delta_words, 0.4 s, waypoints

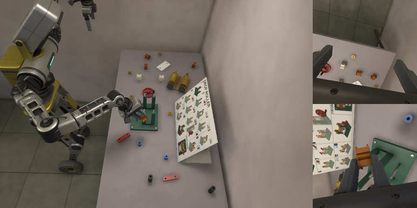R -20 941 615, 55 82 11, -76 56 -33, 23. L -343 771 1155, 0 100 0, -2 0 100, 110. Base. Camera 1166, 5 80 59, 100 -6 0

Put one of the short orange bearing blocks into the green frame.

R right 8 up 12 away 29 tipnear 20 ccw 24 tipright 4 close 10 L right 0
